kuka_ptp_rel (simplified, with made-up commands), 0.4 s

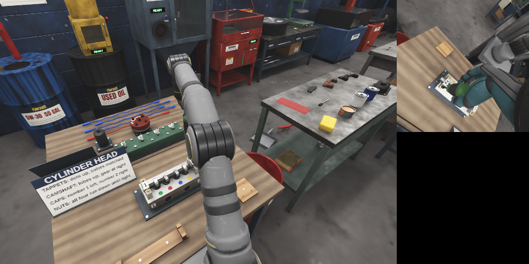R joints 19 37 2 52 -5 104 163, 508 -165 308, 41 -1 -91, -91 2 -41, 30, tips 13 18 105, 20 60 105, 6 62 105. Torso joints 593. Base. Camera 11 112 754, 64 -41 -65, -54 -84 0

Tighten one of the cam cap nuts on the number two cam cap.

PTP_REL {A1 1.21, A2 -5.34, A3 3.35, A4 8.47, A5 -8.67, A6 -8.28, A7 -33.91}
GRIP(36.8)
SET_thumb({thumb_x 0.0, thumb_y -4.2, thumb_z 0.3})
SET_index({index_x 0.2, index_y 3.7, index_z 0.1})
SET_middle({middle_x -0.3, middle_y 4.2, middle_z 0.2})
